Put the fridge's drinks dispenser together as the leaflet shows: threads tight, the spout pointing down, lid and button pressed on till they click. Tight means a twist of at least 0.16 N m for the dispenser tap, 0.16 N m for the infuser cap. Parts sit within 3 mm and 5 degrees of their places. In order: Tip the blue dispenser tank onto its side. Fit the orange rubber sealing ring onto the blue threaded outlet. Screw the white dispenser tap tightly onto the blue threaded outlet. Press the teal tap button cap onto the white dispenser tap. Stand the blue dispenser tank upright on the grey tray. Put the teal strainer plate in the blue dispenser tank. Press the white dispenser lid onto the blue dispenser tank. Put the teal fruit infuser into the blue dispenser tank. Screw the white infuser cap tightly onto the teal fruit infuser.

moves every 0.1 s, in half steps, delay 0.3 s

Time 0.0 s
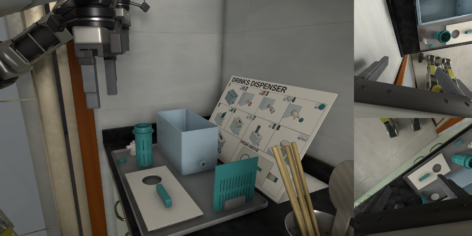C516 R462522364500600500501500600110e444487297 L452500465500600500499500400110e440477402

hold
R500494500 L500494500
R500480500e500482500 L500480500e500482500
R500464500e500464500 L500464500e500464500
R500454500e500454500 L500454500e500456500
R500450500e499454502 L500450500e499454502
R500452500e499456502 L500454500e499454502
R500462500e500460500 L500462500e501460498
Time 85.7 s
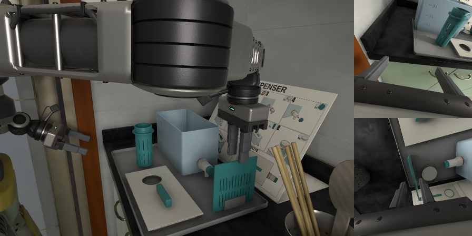C516 R532557371499600502463498593030e498497306 L420579443586545524527500404110e313538393

R502554505
R501546503
R500528500500500500500
R500512500
hold
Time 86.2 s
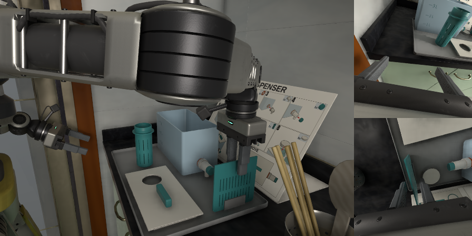C516 R532567372500600500462500592030e499500308 L420579443586545524527500404110e313538393

hold
R500500500500500500470
hold
hold
hold
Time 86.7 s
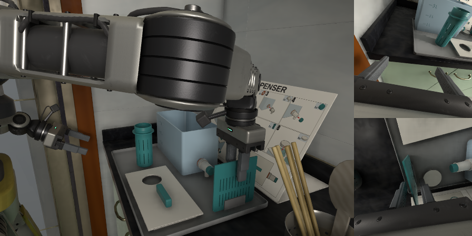C516 R532569372500600500462500592012e499500309 L420579443586545524527500404110e313538393

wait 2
R500484500
R500466500
R501440504
R495422513500498500500
R483418541500494500500
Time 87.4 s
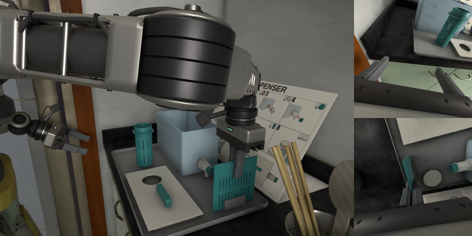C516 R532567372500600500462500592002e499499308 L420579443586545524527500404110e313538393

R474426567500492500500e517472547 Le500502500
R466432588500490500500e519470564
R461436596499488502500
R460438600499488502500
R459440602500488500500
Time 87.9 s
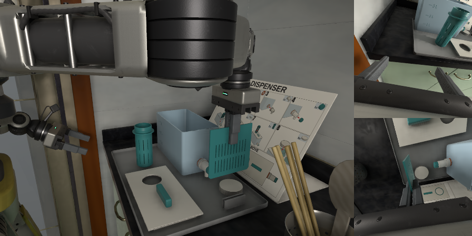C516 R528547383500600500458500591002e502492317 L420579443586545524527500404110e313538393

R458448604500488500500
R459460602500488500500
R464484589501490498500
R471506568501492498500
R485512537
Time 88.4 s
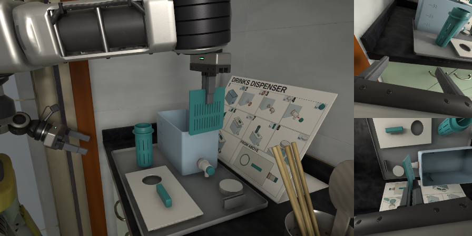C516 R517531411499600500447500585002e504486343 L420579443586545524527500404110e313538393

R496506511502498501500
hold
hold
R503504499
R504512499500502500500
